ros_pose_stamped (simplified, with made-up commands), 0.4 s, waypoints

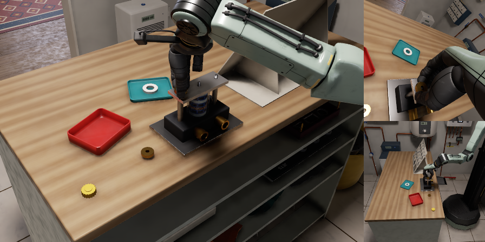R 631 83 147, -1 0 -100, 61 -80 -1, 18, tips 20 36 148, 31 74 150, 8 73 150, -13 51 68. Camera 208 685 628, 45 -64 -62, -81 -58 2
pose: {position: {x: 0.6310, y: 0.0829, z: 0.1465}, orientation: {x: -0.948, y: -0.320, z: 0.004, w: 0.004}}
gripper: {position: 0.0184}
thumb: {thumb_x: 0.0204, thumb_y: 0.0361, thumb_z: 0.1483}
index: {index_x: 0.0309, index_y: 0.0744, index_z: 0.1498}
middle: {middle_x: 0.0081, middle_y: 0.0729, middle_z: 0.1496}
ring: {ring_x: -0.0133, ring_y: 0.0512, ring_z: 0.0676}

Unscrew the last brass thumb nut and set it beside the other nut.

pose: {position: {x: 0.6314, y: 0.0829, z: 0.1462}, orientation: {x: -0.812, y: -0.584, z: -0.001, w: 0.001}}
gripper: {position: 0.0035}
thumb: {thumb_x: 0.0229, thumb_y: 0.0650, thumb_z: 0.1380}
index: {index_x: 0.0282, index_y: 0.0591, index_z: 0.1447}
middle: {middle_x: 0.0076, middle_y: 0.0600, middle_z: 0.1442}
ring: {ring_x: -0.0133, ring_y: 0.0523, ring_z: 0.0676}
